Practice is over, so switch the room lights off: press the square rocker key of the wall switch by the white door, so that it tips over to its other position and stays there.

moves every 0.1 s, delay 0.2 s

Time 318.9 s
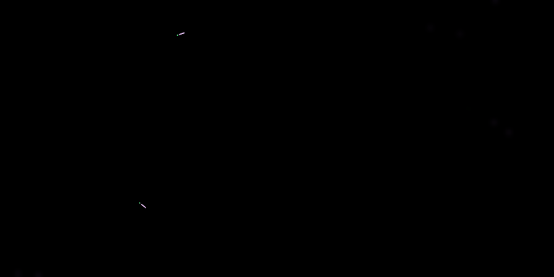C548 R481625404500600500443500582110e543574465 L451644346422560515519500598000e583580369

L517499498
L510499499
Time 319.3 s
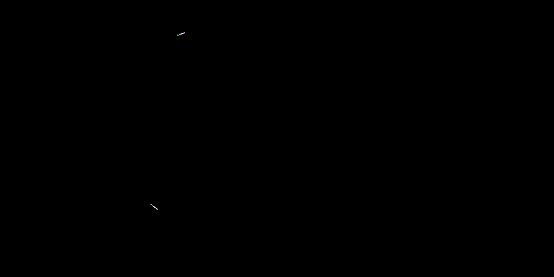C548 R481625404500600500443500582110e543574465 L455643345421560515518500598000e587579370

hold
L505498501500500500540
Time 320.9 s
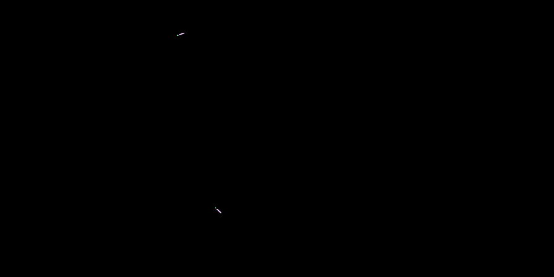C548 R481625404500600500443500582110e542574465 L479639341421560514518500598110e604574378

hold
hold
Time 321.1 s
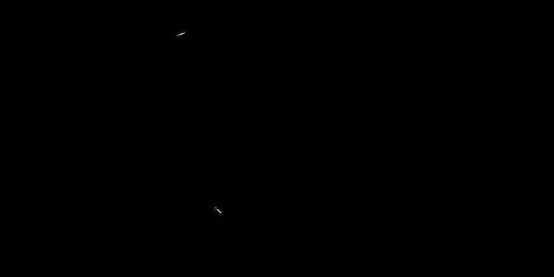C548 R481625404500600500443500582110e542574465 L479639341421560514518500598110e604574378

hold
hold
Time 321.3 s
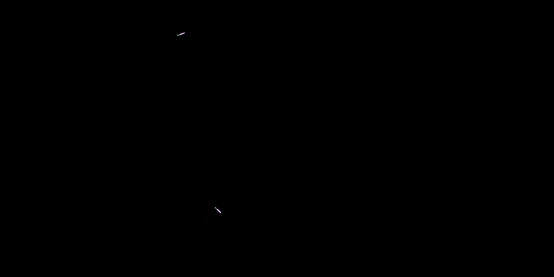C548 R481625404500600500443500582110e542574465 L479639341421560514518500598110e604574378

done
